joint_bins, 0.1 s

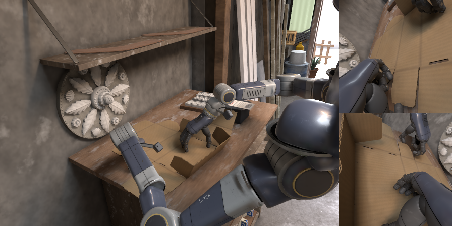R joints 36 77 -89 95 74 -55 5, 496 -28 16, 1 1 -100, 58 82 1, 75, tips 15 -1 124, 21 91 125, 4 88 124, -12 91 122, -28 93 108. L joints 40 59 -60 72 70 -64 -45, 626 179 8, 24 2 -97, -53 84 -12, 33, tips 13 -13 108, 16 -78 108, 6 -44 74, -10 -40 66, -22 -39 60. Torso joints 504. Base. Camera -6 631 559, 63 -65 -42, -73 -68 -6

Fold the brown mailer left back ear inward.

128 128 128 128 128 128 128 192 128 128 128 128 128 128 128 128 128 128 128 128 128 128 128 126 131 129 129 128 126 132 79 128 128 128 128 128 128 128 128 128 128 128 128 128 128 128 128 128 128 128
